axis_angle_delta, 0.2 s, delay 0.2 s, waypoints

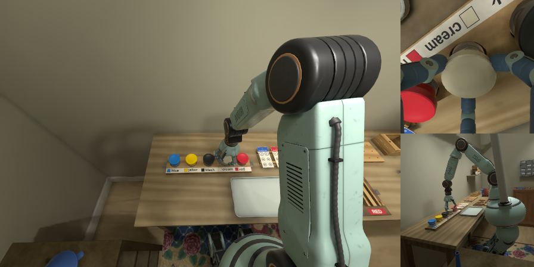R 397 26 59, 1 0 -100, 94 34 1, 51, tips 0 -32 145, 30 18 145, -29 19 145. Base. Camera 46 201 735, 61 -7 -79, -12 -99 0

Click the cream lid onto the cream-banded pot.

position: 0.0 0.0 -0.5; rotation: -0.91 0.29 0.29 0.3; gripper: 3.7; thumb: 0.0 2.9 -1.3; index: -3.7 -2.2 -2.2; middle: 3.7 -2.2 -2.2
base: 0.0 0.0 0.0
